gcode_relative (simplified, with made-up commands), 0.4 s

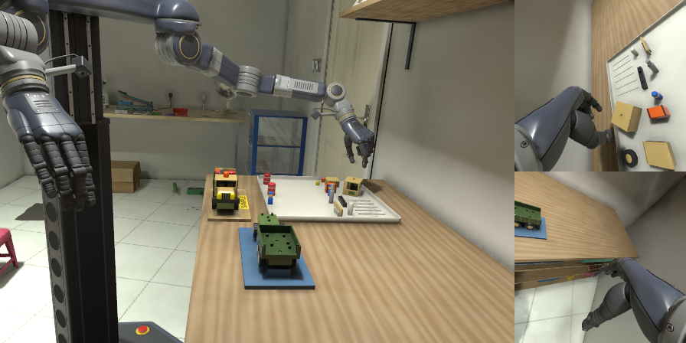R 401 -287 203, 0 0 -100, 100 0 0, 96, tips 15 -12 123, 21 106 124, 4 106 125, -13 107 122, -28 104 102. L 482 626 109, 11 23 -97, -90 44 0, 25, tips 15 -18 124, 15 -75 125, 6 -43 74, -10 -40 66, -22 -39 60. Base. Camera 928 -538 387, -57 78 -27, 80 60 6

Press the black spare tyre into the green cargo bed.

T2 G91 G1 X-40.3 Y59.5 Z-42.7 A0.2 B-0.1 C12.4 S25.5
